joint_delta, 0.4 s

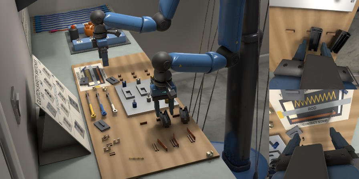R joints 3 16 93 0 -109 -3, 528 -239 94, 0 0 -100, 0 -100 0, 94. L joints 13 -5 114 0 -109 -110, 387 287 66, 0 0 -100, -99 13 0, 45. Torso joints 782. Base. Camera 754 1454 890, -19 -84 -50, -96 26 -8

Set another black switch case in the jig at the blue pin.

L499495477500528501500 B500500500
